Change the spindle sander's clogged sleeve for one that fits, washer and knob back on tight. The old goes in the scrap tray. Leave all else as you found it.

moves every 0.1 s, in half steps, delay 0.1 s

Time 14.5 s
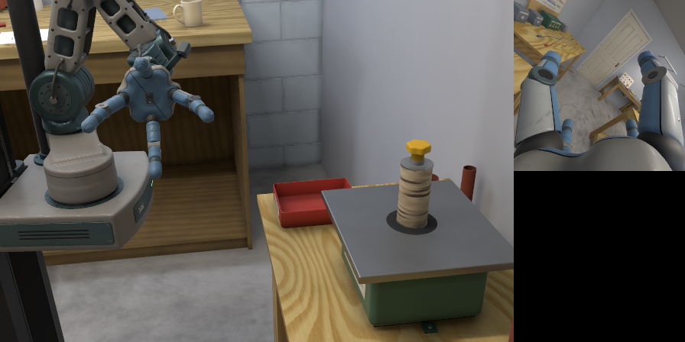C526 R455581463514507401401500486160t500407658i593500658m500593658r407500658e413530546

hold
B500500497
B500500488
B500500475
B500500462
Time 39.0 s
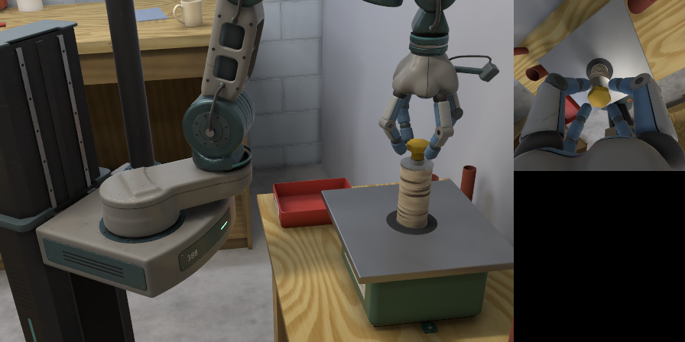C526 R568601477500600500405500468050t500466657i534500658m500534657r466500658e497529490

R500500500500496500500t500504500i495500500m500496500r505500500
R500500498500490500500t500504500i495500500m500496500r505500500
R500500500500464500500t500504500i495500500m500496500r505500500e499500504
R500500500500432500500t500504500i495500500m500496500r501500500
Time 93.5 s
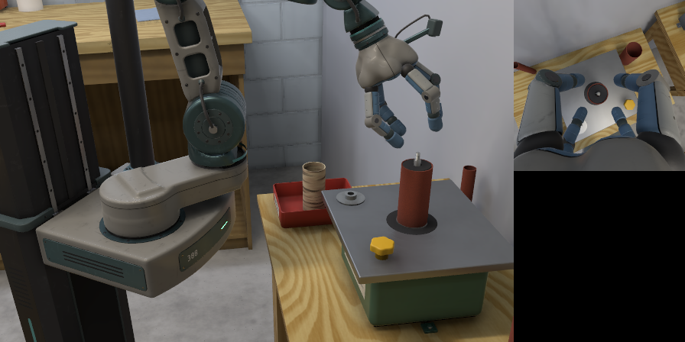C526 R563590480542589480423523441074t500454657i546500657m500547658r453500657e465529498

R450496546493470521500
R450498548495470521500
R452504547495468521500
R456510543495468521500
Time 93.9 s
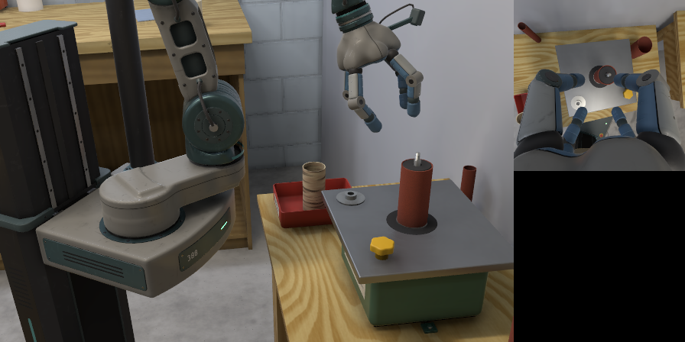C526 R553590490533593485436510424074t500454657i546500657m500547658r453500657e460529499

R461518536497468521500
R468526531499468520500
R475534524499468520500
R480544517501468518500
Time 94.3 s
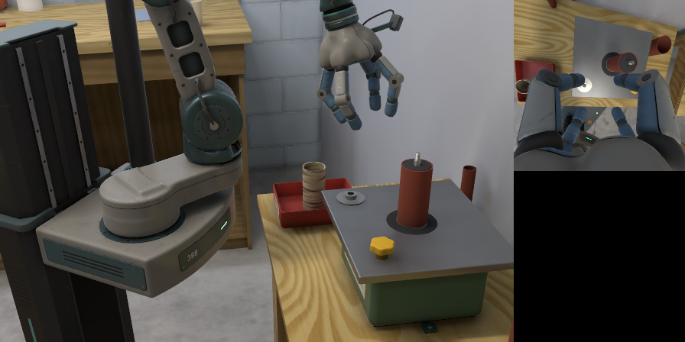C526 R545595497522597489456500410074t500454657i546500657m500547658r453500657e460529498

R490552512503468518500
R495560505503468518500
R498566502502466516500
R500570500504466516500
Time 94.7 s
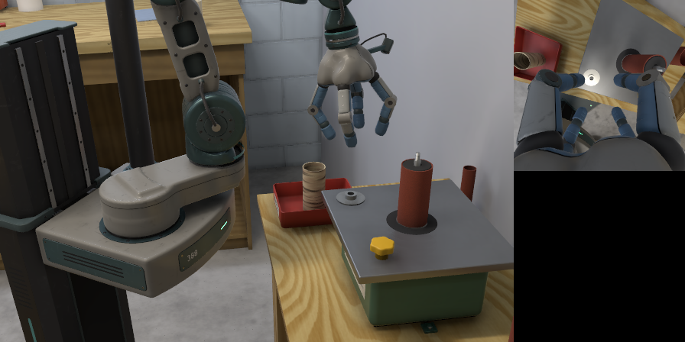C526 R543608499512599494479496402074t500454657i546500657m500547658r453500657e466528497

R500570498506468515500
R502568498506468513500
R502560500506474511500
R500550500503480508500
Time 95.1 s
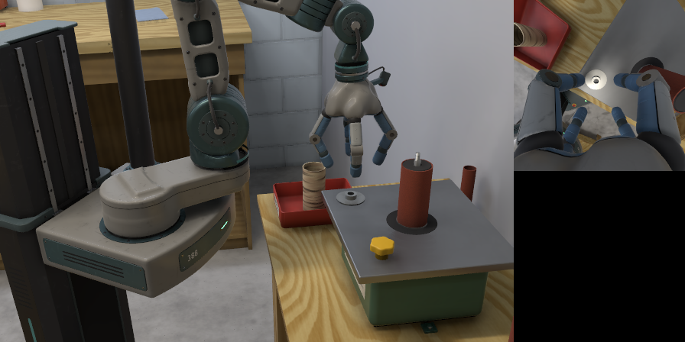C526 R543621499503600498500498400074t500454657i546500657m500547658r453500657e477527495

R500528498503490504500
R500508500
R500500500
R500500500
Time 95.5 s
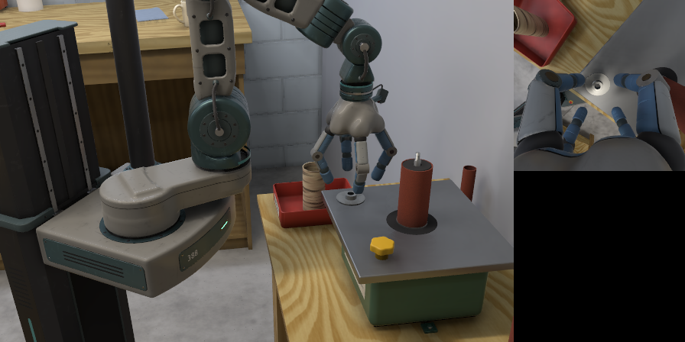C526 R543627499500600500507500400074t500454657i546500657m500547658r453500657e480527495

hold
hold
R498514502t500504501i495500500m500495500r505500500
R497528507
R499534506t500504500i495500500m500495500r505500500
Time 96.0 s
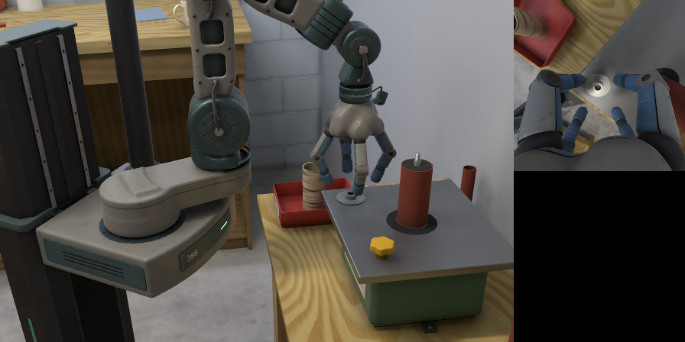C526 R543630500500600500507500400067t500457658i542500657m500543658r457500657e481527495

R499536504t500506500i495500500m500495500r505500500
R498532500i495500500m500495500r505500500
R500522500t500505500i495500500m500495500r505500500
R500512500t500505500i495500500m500495500r505500500
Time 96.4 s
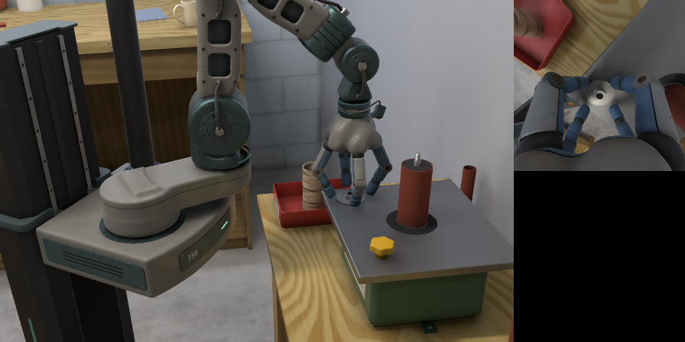C526 R543636500500600500507500400056t500463658i537500657m500538658r462500657e486527496

Rt500505500i495500500m500495500r505500500
Rt500505500i495500500m500495500r505500500
Rt500505500i495500500m500495500r505500500
Rt500505500i495500500m500495500r505500500
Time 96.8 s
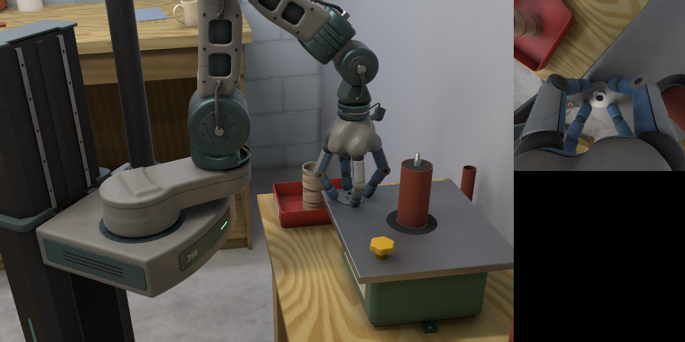C526 R543636500500600500507500400046t500469658i532500657m500533658r468500657e486527496

Rt500505500i495500500m500495500r505500500
Rt500506500i495500500m500494500r505500500
Rt500506500i495500500m500494500r505500500
Rt500506500i495500500m500494500r505500500
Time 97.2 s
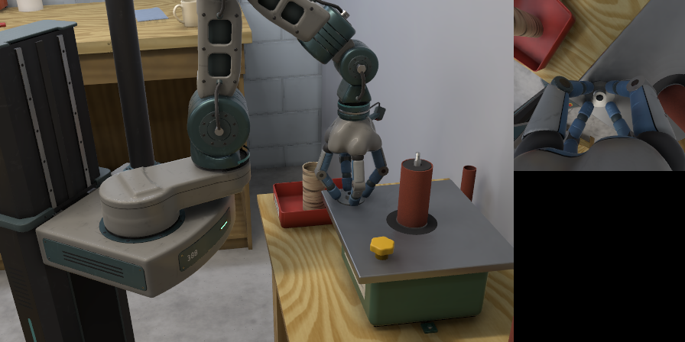C526 R543636500500600500507500400036t500474658i527500658m500529658r472500658e485527496

R500504498t500503499i497500499m500496499r503500499
Rt500507497i491500496m500490496r509500496
Rt500510495i485500493m500485493r515500493
Rt500512494i484500492m500483492r516500492
hold
Rr516500493
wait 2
R500496498
R500486498500498500500
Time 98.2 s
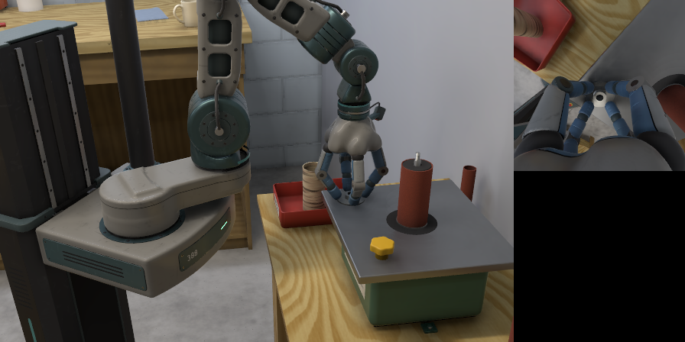C526 R543636500500600500507500400036t500474658i527500658m500528658r472500658e485527496

R500468500500490500500
R500454500500480500500
R500438500500470500500
R500426500500464500500
